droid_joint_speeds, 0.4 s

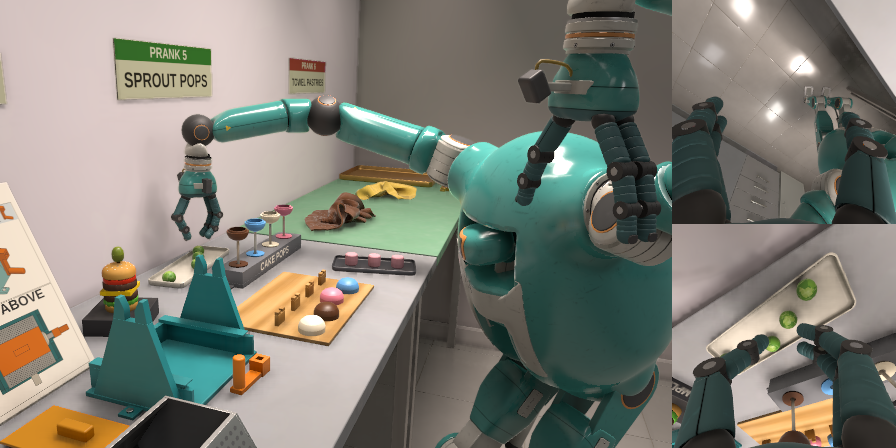R joints 124 72 -112 57 -63 78 -21, 623 -443 930, 5 -1 -100, -90 -43 -4, 31, tips 0 -26 145, 12 22 146, -12 22 146. L joints 47 135 -1 100 -44 103 -70, 345 398 1166, 0 0 -100, 0 -100 0, 126, tips 0 75 145, 12 -74 147, -12 -74 147. Torso joints 403. Base. Camera 758 812 1283, -35 -90 -26, -94 35 3

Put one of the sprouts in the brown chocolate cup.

[-0.08, 0.00, 0.01, 0.02, 0.00, -0.08, 0.00, 0.75, 0.000, 0.000, 0.000, 0.000, 0.000, 0.000, 0.000, 0.000, 0.000, 0.00, 0.00, 0.00, 0.00, 0.00, 0.00, 0.00, 0.00, 0.000, 0.000, 0.000, 0.000, 0.000, 0.000, 0.000, 0.000, 0.000, 0.000, 0.000, 0.000, 0.000]
